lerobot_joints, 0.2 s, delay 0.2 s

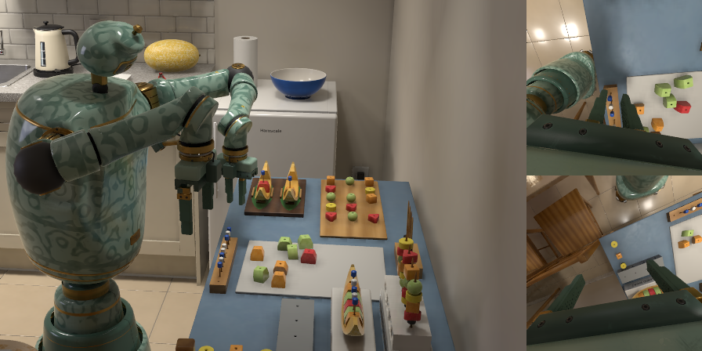R joints 136 61 -105 102 157 -130 87, 454 -344 1130, 0 0 -100, 0 100 0, 110. L joints 109 51 -106 133 117 -95 11, 368 193 930, 1 0 -100, 99 -16 0, 25. Torso joints 285. Base. Camera 901 -1559 1721, -23 90 -37, 97 25 1
{"right_j1.pos": 136.3, "right_j2.pos": 61.4, "right_j3.pos": -105.4, "right_j4.pos": 101.7, "right_j5.pos": 157.1, "right_j6.pos": -129.8, "right_j7.pos": 87.0, "right_grip.pos": 100, "left_j1.pos": 109.2, "left_j2.pos": 51.4, "left_j3.pos": -106.4, "left_j4.pos": 133.3, "left_j5.pos": 116.8, "left_j6.pos": -95.3, "left_j7.pos": 11.0, "left_grip.pos": 23, "t1.pos": 285.3, "forward.pos": 0.0, "left.pos": 0.0, "turn_left.pos": 0.0}

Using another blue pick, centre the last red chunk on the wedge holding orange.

{"right_j1.pos": 136.3, "right_j2.pos": 61.4, "right_j3.pos": -105.4, "right_j4.pos": 101.7, "right_j5.pos": 157.1, "right_j6.pos": -129.7, "right_j7.pos": 87.1, "right_grip.pos": 100, "left_j1.pos": 104.7, "left_j2.pos": 34.0, "left_j3.pos": -106.9, "left_j4.pos": 126.2, "left_j5.pos": 112.0, "left_j6.pos": -90.1, "left_j7.pos": 26.1, "left_grip.pos": 23, "t1.pos": 285.3, "forward.pos": 0.0, "left.pos": 0.0, "turn_left.pos": 0.0}
